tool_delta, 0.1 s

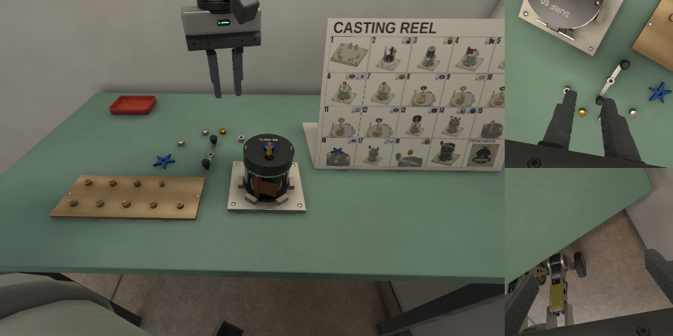R 465 128 121, 0 100 0, 93 0 -37, 110. L -45 175 379, 1 100 0, -97 1 -23, 26. Base. Head 22 45. Camera 1203, 0 71 70, 100 0 0

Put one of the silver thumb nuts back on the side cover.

R500500500 L449525513499500485500 B500500500
